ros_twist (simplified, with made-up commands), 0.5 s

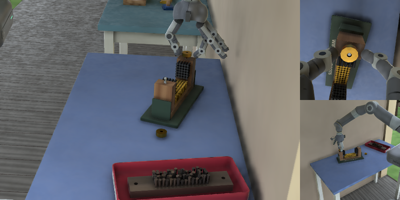R 722 177 151, 0 0 -100, 95 -32 0, 40, tips 0 -33 176, 30 124 157, 0 31 178, -30 123 159. Camera 414 -1291 729, 11 88 -46, 99 -11 4

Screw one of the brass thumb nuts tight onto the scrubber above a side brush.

twist: {linear: {x: -0.001, y: 0.003, z: -0.002}, angular: {x: 0.01, y: 0.01, z: 2.03}}
gripper: {position: 0.041}
thumb: {thumb_x: 0.000, thumb_y: 0.000, thumb_z: 0.000}
index: {index_x: 0.000, index_y: 0.000, index_z: 0.000}
middle: {middle_x: 0.000, middle_y: 0.000, middle_z: 0.000}
ring: {ring_x: 0.000, ring_y: 0.000, ring_z: 0.000}
